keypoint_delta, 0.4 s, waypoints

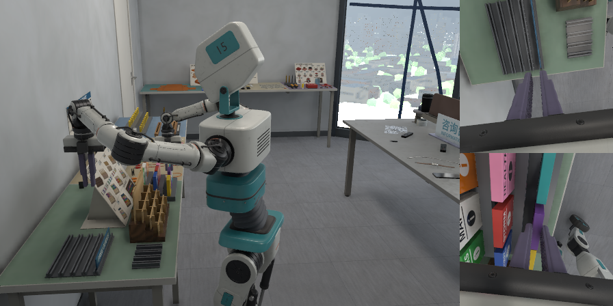R -314 738 2027, 2 98 -18, 100 0 8, 15. L -487 541 1347, -1 100 1, 100 1 8, 14. Base. Camera 864, 0 31 95, 100 0 0

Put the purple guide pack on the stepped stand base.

R498344481514499500485499498 L500500500 B500500500
